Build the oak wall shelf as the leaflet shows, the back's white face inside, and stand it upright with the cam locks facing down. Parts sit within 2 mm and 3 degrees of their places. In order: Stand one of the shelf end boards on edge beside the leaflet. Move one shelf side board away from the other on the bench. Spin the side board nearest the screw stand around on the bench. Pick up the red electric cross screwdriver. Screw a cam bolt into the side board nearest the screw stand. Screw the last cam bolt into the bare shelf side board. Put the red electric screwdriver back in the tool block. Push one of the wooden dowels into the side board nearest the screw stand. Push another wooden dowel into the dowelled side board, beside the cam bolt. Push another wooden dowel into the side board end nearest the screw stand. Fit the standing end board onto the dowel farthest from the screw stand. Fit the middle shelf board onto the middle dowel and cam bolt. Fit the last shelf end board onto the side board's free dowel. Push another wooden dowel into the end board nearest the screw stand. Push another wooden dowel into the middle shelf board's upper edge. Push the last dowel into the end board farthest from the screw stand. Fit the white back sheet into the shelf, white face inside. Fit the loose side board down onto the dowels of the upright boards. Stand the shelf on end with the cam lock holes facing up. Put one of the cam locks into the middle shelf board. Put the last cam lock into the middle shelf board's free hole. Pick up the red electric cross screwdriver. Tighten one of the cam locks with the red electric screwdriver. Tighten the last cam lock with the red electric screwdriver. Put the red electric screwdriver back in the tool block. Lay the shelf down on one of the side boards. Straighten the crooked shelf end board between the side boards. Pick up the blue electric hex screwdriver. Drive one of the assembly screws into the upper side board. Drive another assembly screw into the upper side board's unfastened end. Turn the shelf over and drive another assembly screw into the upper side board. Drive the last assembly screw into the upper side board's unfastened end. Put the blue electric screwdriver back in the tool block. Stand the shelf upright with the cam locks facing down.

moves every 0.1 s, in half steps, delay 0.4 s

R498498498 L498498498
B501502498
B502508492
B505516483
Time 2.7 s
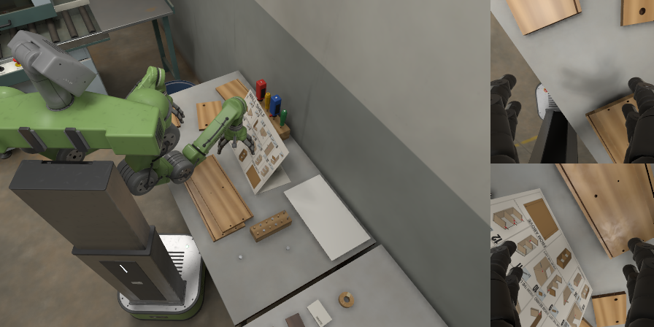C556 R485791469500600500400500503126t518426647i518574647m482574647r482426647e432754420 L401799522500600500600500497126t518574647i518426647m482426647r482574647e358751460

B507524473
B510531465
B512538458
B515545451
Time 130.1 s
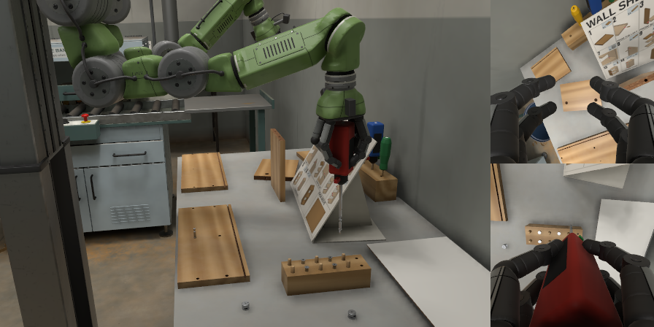C518 R548570468506600504597493523020t520483644i518519645m482517645r482484644e470523473 L531534615547587515465534413039t518528647i518472647m482473647r482528647e442525587

R460500564502492499500
R453502580502490499500
R448502588502490499500
R447504593502490499500
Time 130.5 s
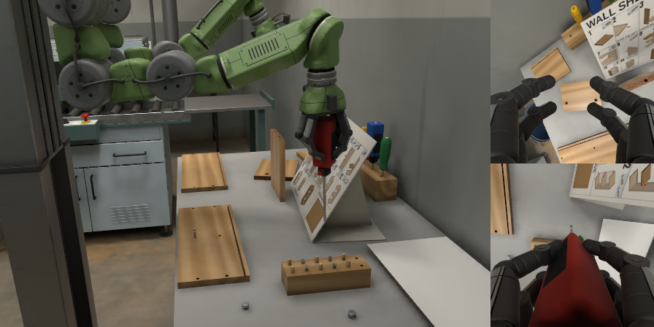C518 R541569481507600505596492528020t520483644i518519645m482517645r482484644e462525477 L531534615547587515465534413039t518528647i518472647m482473647r482528647e442525587

R449506590500490500500
R454506582500492500500
R461506566501492502500
R477502536
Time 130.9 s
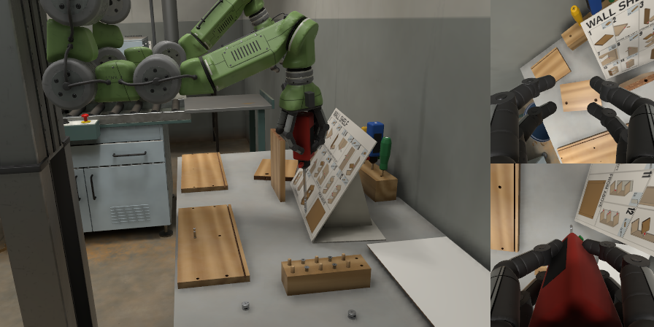C518 R531570498508599507593490534020t520483644i518519645m482517645r482484644e453527482 L531534615547587515465534413039t518528647i518472647m482473647r482528647e442525587

R492500512
hold
hold
hold
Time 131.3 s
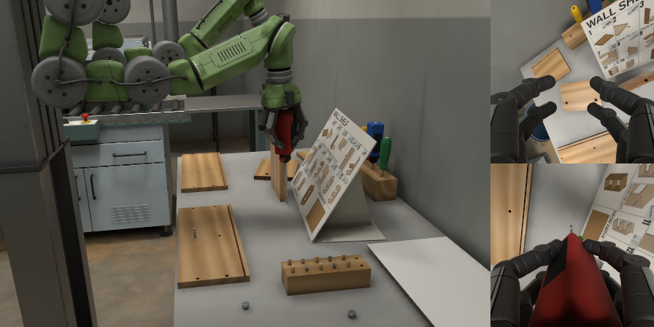C518 R522572514507600507591491540020t520483644i518519645m482517645r482484644e447528487 L531534615547587514465534413039t518528647i518472647m482473647r482528647e442525587

hold
hold
R499496496
hold
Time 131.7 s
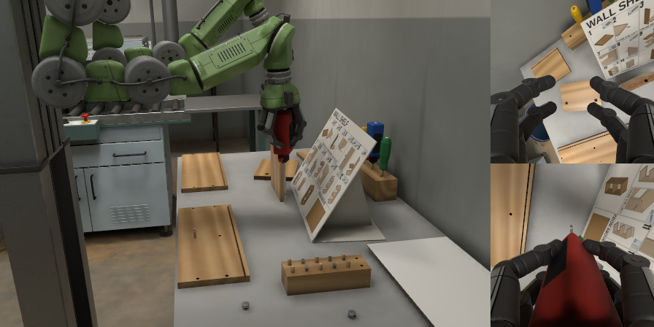C518 R522572514507600507591491540020t520483644i518519645m482517645r482484644e446528487 L531534615547587515465534413039t518528647i518472647m482473647r482528647e442525587

hold
hold
B499503503
B497511511
B495523523
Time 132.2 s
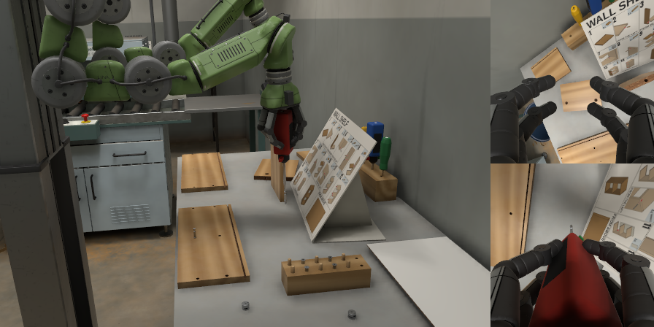C518 R522572514507600507591491540020t520483644i518519645m482517645r482484644e447528487 L531534615547587514465534413039t518528647i518472647m482473647r482528647e442525587

R495494508499500498500 B492535534
R493494515 B489545544
B486551551
B485555555
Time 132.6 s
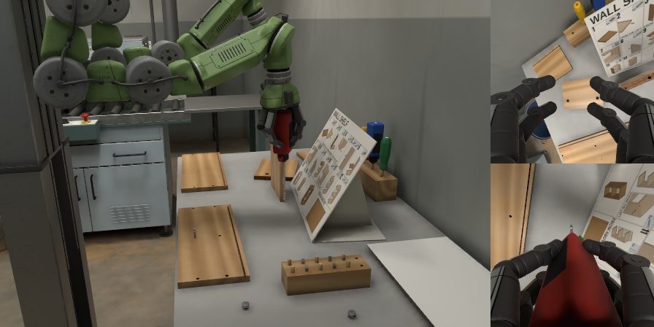C518 R522572518506599508590491542020t520483644i518519645m482517645r482484644e446528490 L529534619547587516467534412039t518528647i518472647m482473647r482528647e440525590

B485556555
B486553554
B487547549
B489540541
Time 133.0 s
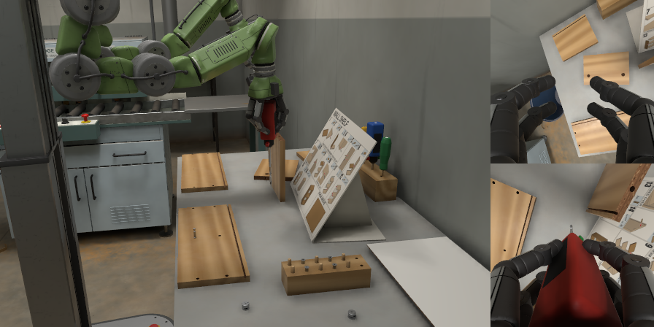C518 R513572557506599508584491554020t520483644i518519645m482517645r482484644e443528514 L506534658544587522479533408039t518528647i518472647m482473647r482528647e425525612

B492531530
B495519519
B498507508
hold
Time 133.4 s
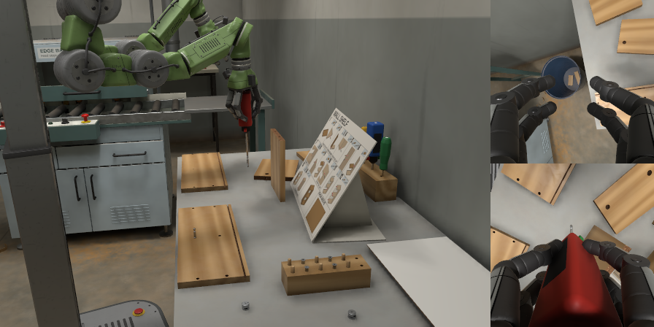C518 R497572596505600509574491566020t520483644i518519645m482517645r482484644e435528543 L474534695541587528494533406039t518528647i518472647m482473647r482528647e401525638

hold
hold
hold
hold
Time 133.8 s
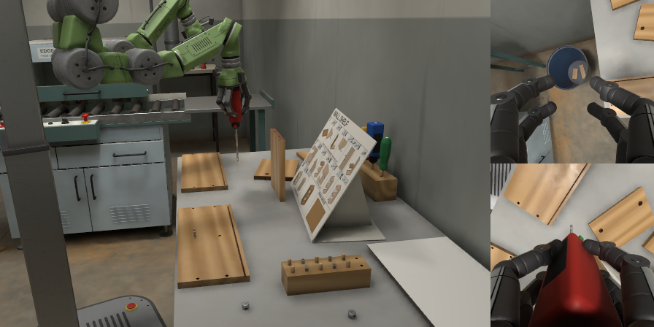C518 R491572608504600509571491570020t520483644i518519645m482517645r482484644e430528555 L463534705539587530498533406039t518528647i518472647m482473647r482528647e390525647

hold
hold
hold
hold
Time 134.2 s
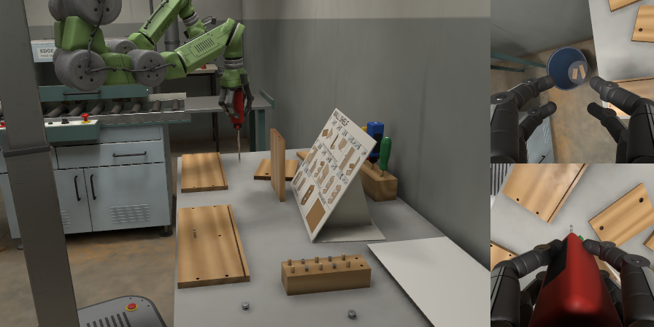C518 R492572606504599509571491570020t520483644i518519645m482517645r482484644e430528555 L465534703539587530498534406039t518528647i518472647m482473647r482528647e391525647

R478502515500498500500e496512506 Le503498501
R455504534500496500500
R450506538498494501500
R457504533
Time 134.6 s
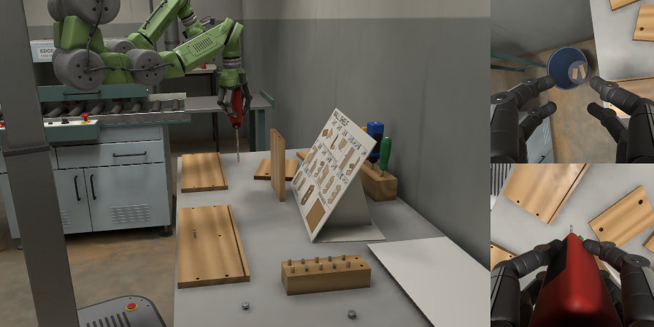C518 R491572607504599509571491570020t520483644i518519645m482517645r482484644e430528555 L464534704539587530498534406039t518528647i518472647m482473647r482528647e390525647

R456508536500496500500
R450510543497494499500
R440516551496492500500
R435518555498492501500
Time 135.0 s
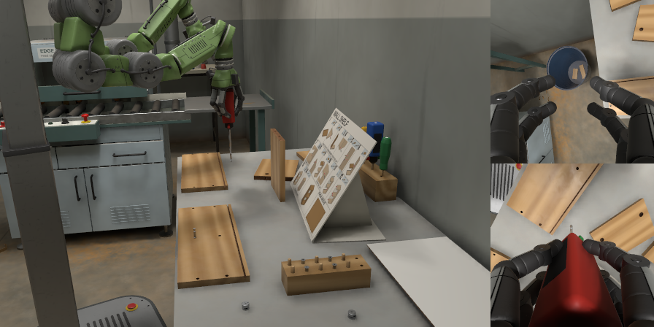C518 R484574613504600508569491572020t520483644i518519645m482517645r482484644e427530556 L464534704539587530498534406039t518528647i518472647m482473647r482528647e390525647

R446514544498494501500
R459510533498496501500
R458512535496496501500
R449516541496496501500
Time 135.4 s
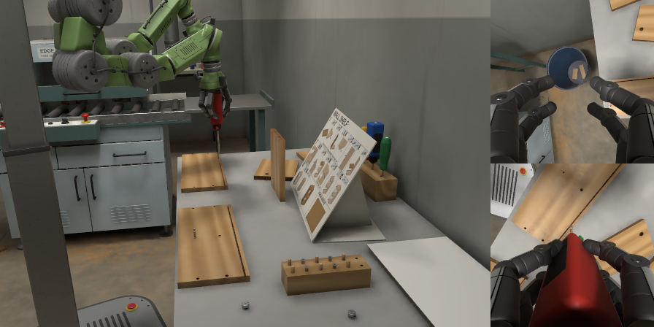C518 R472577623504600506566493575020t520483644i518519645m482517645r482484644e424531559 L464534704539587530498534406039t518528647i518472647m482473647r482528647e390525647

R446520544496494501500
R450520538496494501500
R468510523498496501500
hold
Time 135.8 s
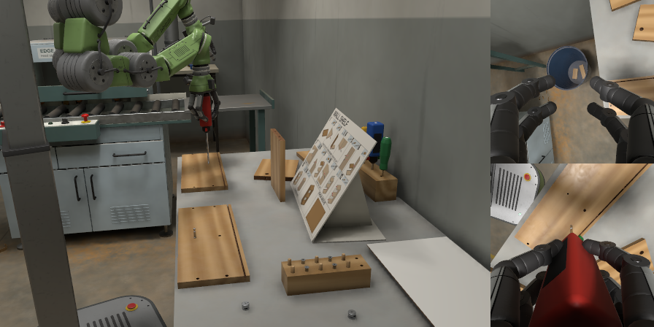C518 R462581632503600504563495577020t520483644i518519645m482517645r482484644e422531563 L464534704539587530498534406039t518528647i518472647m482473647r482528647e390525647

hold
hold
hold
R491502505e500490506
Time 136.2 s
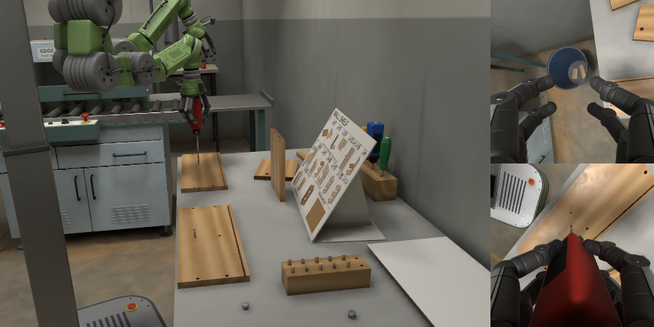C518 R454584639503600501560498580020t520483644i518519645m482517645r482484644e421531568 L464534704539587530498534406039t518528647i518472647m482473647r482528647e390525647

R483504513e498492511 Le500494500
R480504514
R481506512500500500500
R482504513
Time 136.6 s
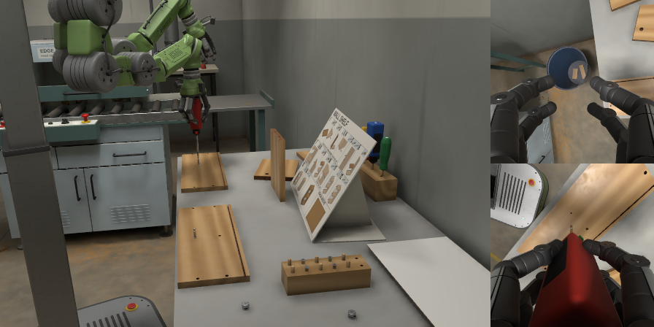C518 R454584639502600501561497580020t520483644i518519645m482517645r482484644e421531568 L464534704539587530498534406039t518528647i518472647m482473647r482528647e390525647

R483504513
R488502507
R496498500500500500500
R499496496
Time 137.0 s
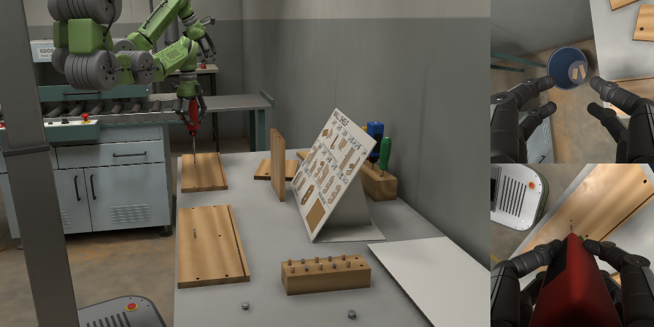C518 R450586643502600501561498580020t520483644i518519645m482517645r482484644e420530570 L464534704539587530498534406039t518528647i518472647m482473647r482528647e390524647

Rt499532480i501452465m501455468r501545467
hold
R499500498
R499504498
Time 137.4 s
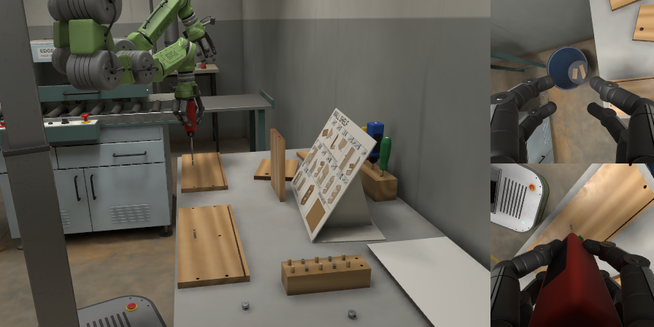C518 R448587644502600501561498580020t520483644i518519645m482517645r482484644e419530572 L464534704539587530498534406039t518528647i518472647m482473647r482528647e390524647

R499504496
R499504496
R499506496
R499506496
R499506496
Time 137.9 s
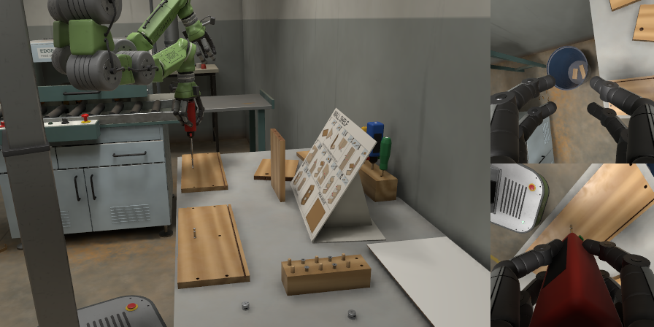C518 R448588644502600501561498579020t520483644i518519645m482517645r482484644e420530572 L464534704539587530498534406039t518528647i518472647m482473647r482528647e390524647

hold
hold
hold
hold
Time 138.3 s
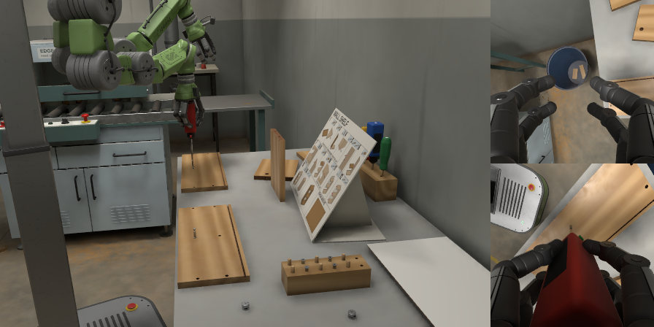C518 R448589644502600501561498579020t520483644i518519645m482517645r482484644e419531571 L464534704539587530498534406039t518528647i518472647m482473647r482528647e390524647

hold
hold
R499508496
hold
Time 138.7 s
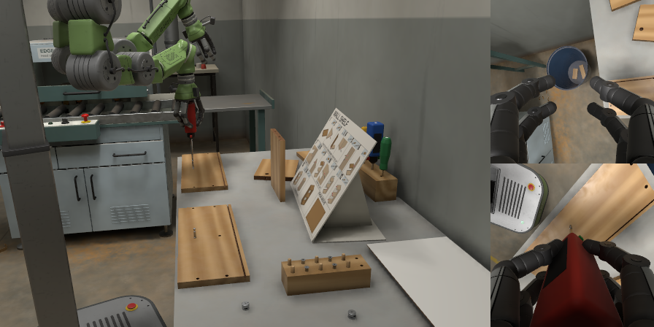C518 R448589644502600501560498580020t520483644i518519645m482517645r482484644e420531572 L464534704539587530498534406039t518528647i518472647m482473647r482528647e390524647

hold
hold
hold
hold
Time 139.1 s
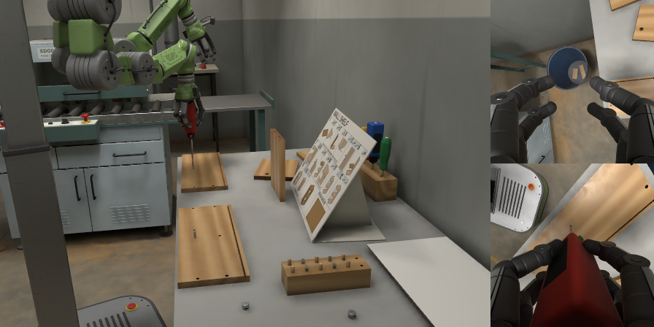C518 R448589644503600501560498580020t520483644i518519645m482517645r482484644e420531572 L464534704539587530498534406039t518528647i518472647m482473647r482528647e390524647

R497508497
hold
hold
R499508496
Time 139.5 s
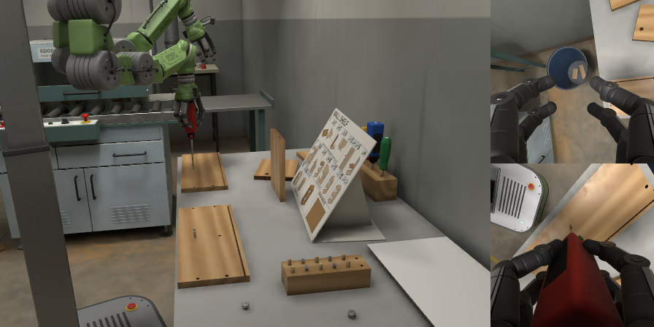C518 R449589644502600501560498580020t520483644i518519645m482517645r482484644e420531572 L464534704539587530498534406039t518528647i518472647m482473647r482528647e390524647

hold
hold
hold
R499510496
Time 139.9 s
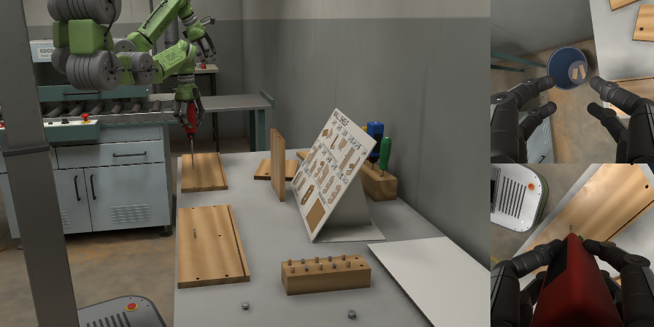C518 R448589644503600501560498580020t520483644i518519645m482517645r482484644e420531572 L464534704539587530498534406039t518528647i518472647m482473647r482528647e390524647

hold
hold
hold
R497508497
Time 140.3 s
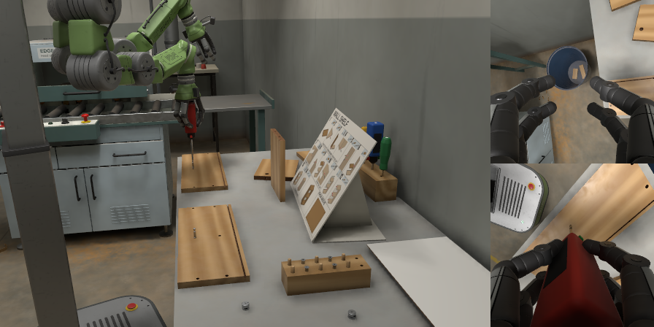C518 R448589644503600501560498580020t520483644i518519645m482517645r482484644e420531572 L464534704539587530498534406039t518528647i518472647m482473647r482528647e390524647

R497510497
R497512497
R497514497
R499518496
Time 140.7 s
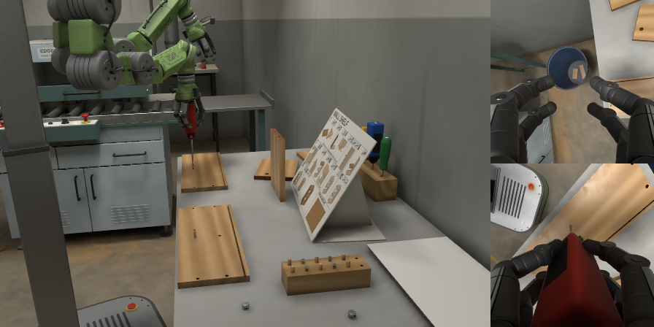C518 R449589644503600501560498580020t520483644i518519645m482517645r482484644e420531572 L464534704539587530498534406039t518528647i518472647m482473647r482528647e390524647

hold
R498518494
R496518495
R496518495
